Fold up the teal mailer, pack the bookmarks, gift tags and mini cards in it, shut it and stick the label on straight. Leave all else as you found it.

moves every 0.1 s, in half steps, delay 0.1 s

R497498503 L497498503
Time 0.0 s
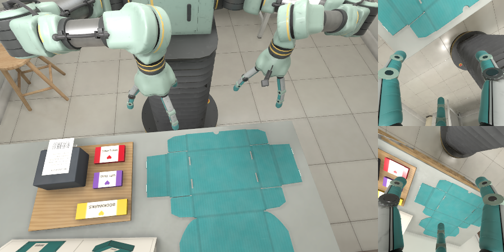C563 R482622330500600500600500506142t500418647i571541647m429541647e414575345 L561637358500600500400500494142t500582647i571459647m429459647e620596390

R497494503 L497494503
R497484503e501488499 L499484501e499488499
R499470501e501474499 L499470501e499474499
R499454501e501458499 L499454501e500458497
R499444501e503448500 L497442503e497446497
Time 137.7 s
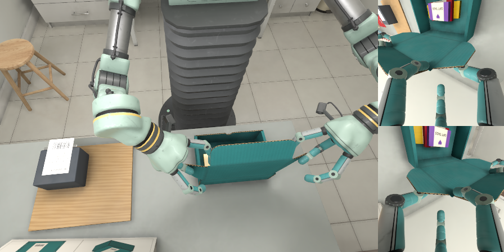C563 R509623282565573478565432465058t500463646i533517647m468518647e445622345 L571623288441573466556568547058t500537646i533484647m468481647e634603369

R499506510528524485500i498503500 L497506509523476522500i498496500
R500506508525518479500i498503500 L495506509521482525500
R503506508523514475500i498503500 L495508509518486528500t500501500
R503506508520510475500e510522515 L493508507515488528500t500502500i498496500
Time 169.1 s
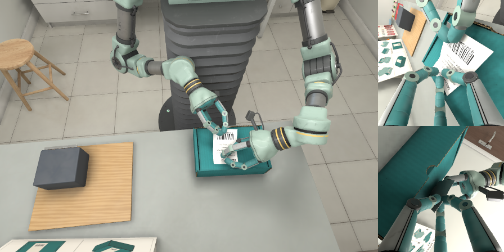C563 R527647322553529420516404476000t500491647i505505646m494502646e439652403 L532653303423564492523539589008t500510644i512493646m491491646e608628369

Lt500508503m495503501
Lt500509504m494503501
L500516503t500509504
L500510503t500510505m493503502
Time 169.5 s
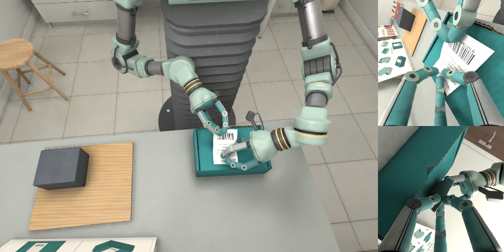C563 R527647322553529420516404475000t500491647i505505646m494502646e439652402 L532653303423564492523539589008t500510644i512493646m491492645e608628369

R500494503500498500500 L500506503t500511505m492503502
R497496503500496500500 Lt500511505
R494496503500492500500 Lt500511505
R492496503500490500500 Lt500511505m492501503
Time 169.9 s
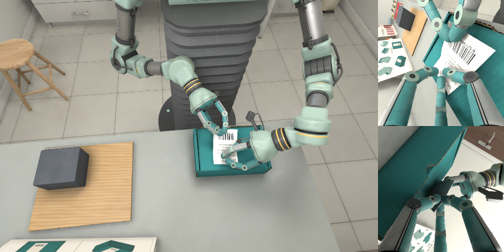C563 R527647322554530421516404475000t500491646i505505646m494502646e438652402 L532653302424564492523539589009t500512646i512493646m489494645e608628369

L500514506t500511504
R494496503 L500520506m492500503
L500524506m492499503
Lt500511504
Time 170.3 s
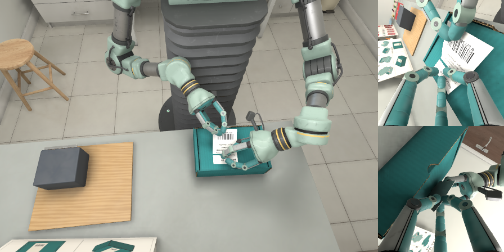C563 R527647322557530423517405476000t500491647i505505646m494502646e435650400 L532653302423564492523539589010t500513646i512493646m489495646e608628369

L500524506
Lm491499503
hold
Lt500512504m491498503
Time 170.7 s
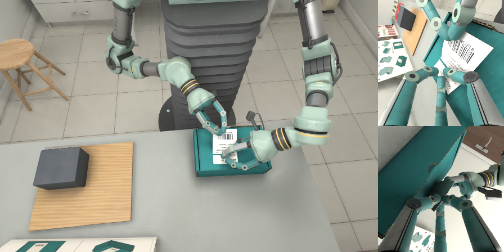C563 R527647322557530423517405476000t500491647i505505646m494502646e434650400 L532653302423563492523539589010t500513646i512493646m489494646e608628369

Rt500507496i493494495m509497495 Lm490498504
R497492500t500502499i498498499m503499499 L500520506t500513504
R499490499t500499500i501500500m499500500 L500518506t500513505m490498504
R499488499t500498500i502501500m498501500 Lm489498504
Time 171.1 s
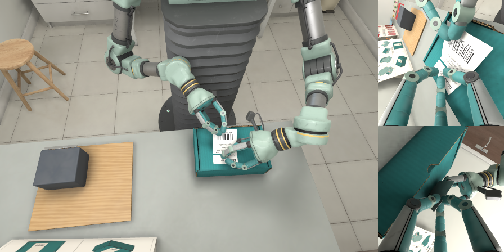C563 R527647322557530423517404476001t500490647i505505646m493502646e434650400 L532653303423563492523539589010t500513646i512493646m489494646e608628369

R500490500t500501500i500500499m500500499 Lt500514505m489497504
R500490500t500500499i501501499m499501499
R501490499t500498499i503502500m497502500 Lm488497505
R501490499t500491498i512505500m491507500 Lt500515505
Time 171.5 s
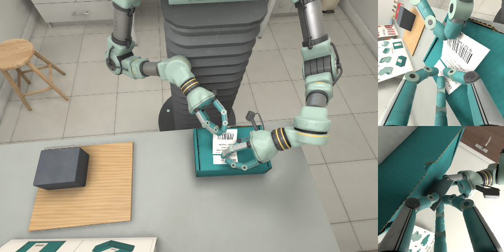C563 R527646322557530423517404476005t500486648i507506646m492502646e435650399 L532653303423564492523539589010t500513646i512493646m489494646e608628369

R501490499t500491498i510504501m491507501
R500492500t500493498 Lm487496505
R499496501m497503501
R495498509i501500500
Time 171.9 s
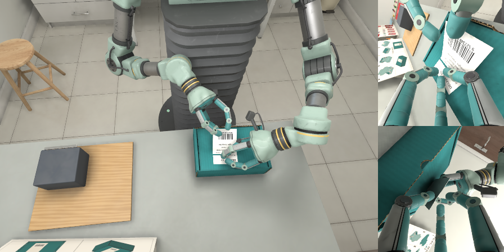C563 R527644321557529423517404476025t500476646i516510646m483509646e435650398 L532653302423563491523540589010t500513646i512493646m489494646e608628369

R494498516t500501499e487498505
R491498522t500503499e483498509 Lm486496504
R490496526t500505499e485498513
R488498527500498500500t500505500e487500520 Lm486496504
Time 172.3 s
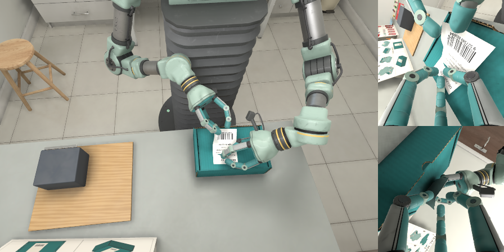C563 R527644323557529423517404476026t500476646i517510646m483510647e434650399 L532653302423563492523539589011t500513646i512493646m489493646e608628369

R491500524t500503501e489500520
R492498523e491500519 L500518503503500497500
R494498521e492500517 Lm485497504
R495498517e495500512
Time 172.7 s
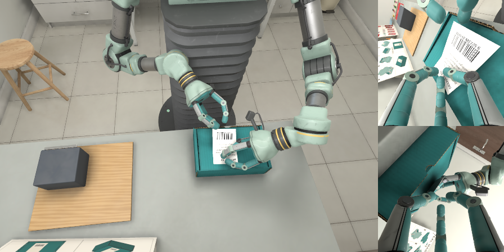C563 R525644328558529424518404477024t500480646i517510646m483510647e432650402 L532653303423563492523539589011t500513646i512493646m489493646e608628369

Re497500506 Lt500514505
Lm485497505
hold
Lm485498505
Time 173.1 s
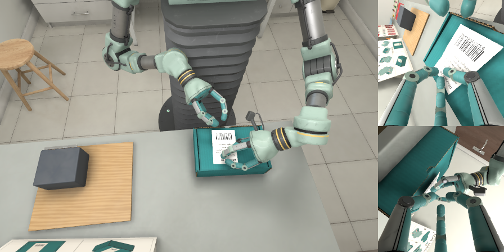C563 R525644329558529424518404477023t500480646i517510646m483510647e432650404 L532653302423564492523539589012t500513646i512493646m488492646e608628369

R500500500
R486494495503494503500 L500504506t500513505
R458482486506482508500 L500474506
R434470477509470514500 L489462515
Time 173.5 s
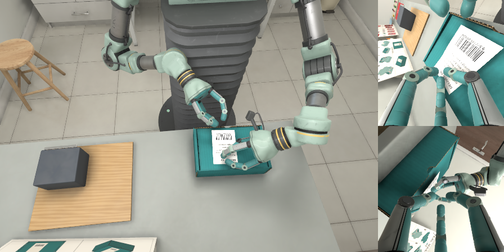C563 R524644329559530425519405476023t500480646i517510646m483510647e431650404 L532652303423564492523539589014t500515647i512493646m487492647e608628369

R420464475511462518500 L470470529t500507503
R418464476512458517500 L460490537t500494498m502501499
R416462479513458518500 L471512531t500489496m511502496
R417462478513460518500 L488526516t500490496m512502496
